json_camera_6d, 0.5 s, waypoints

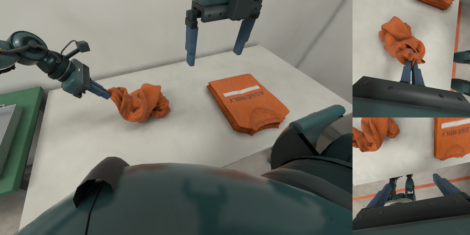R 86 -141 319, 0 62 79, 93 -30 23, 110. L -241 -80 499, 48 37 79, 37 74 -57, 5. Base. Head -22 52. Camera 1379, 0 -61 -79
{"right": {"position": [0.086, -0.141, 0.319], "rotation": [-0.375, -0.731, 0.571, 0.927, -0.295, 0.231], "gripper": 0.110}, "left": {"position": [-0.241, -0.080, 0.499], "rotation": [0.791, -0.571, -0.220, 0.373, 0.736, -0.565], "gripper": 0.005}, "base": [0.000, 0.000, 0.000], "head": [-0.384, 0.909]}

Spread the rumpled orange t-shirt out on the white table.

{"right": {"position": [0.086, -0.141, 0.319], "rotation": [-0.375, -0.731, 0.570, 0.927, -0.296, 0.230], "gripper": 0.110}, "left": {"position": [-0.237, -0.144, 0.412], "rotation": [0.671, -0.671, -0.315, 0.452, 0.707, -0.543], "gripper": 0.000}, "base": [0.000, 0.000, 0.000], "head": [-0.383, 0.906]}
